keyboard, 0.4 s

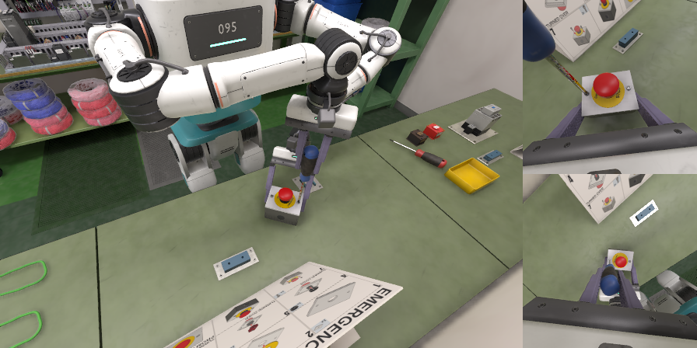R 126 411 384, 1 100 0, -94 1 33, 35. L 91 608 405, -16 81 -57, -96 0 27, 101. Base. Camera 638, 2 76 65, 100 -3 0

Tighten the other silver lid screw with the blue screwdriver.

R> r11 q17 x35 L> x10
